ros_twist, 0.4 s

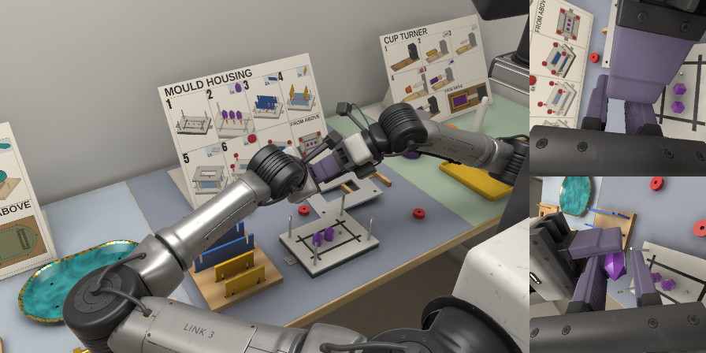R 496 -8 176, 40 72 -57, 41 -69 -59, 30. L 513 18 163, 41 -70 -58, -81 0 -58, 21. Base. Camera -74 454 693, 70 -40 -59, -50 -86 -1

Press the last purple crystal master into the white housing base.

right_twist: {linear: {x: 0.000, y: 0.000, z: -0.001}, angular: {x: 0.00, y: 0.00, z: 0.00}}
right_gripper: {position: 0.000}
left_twist: {linear: {x: 0.000, y: 0.000, z: 0.000}, angular: {x: 0.00, y: 0.00, z: 0.00}}
left_gripper: {position: 0.000}
cmd_vel: {linear: {x: 0.000, y: 0.000}, angular: {z: 0.000}}
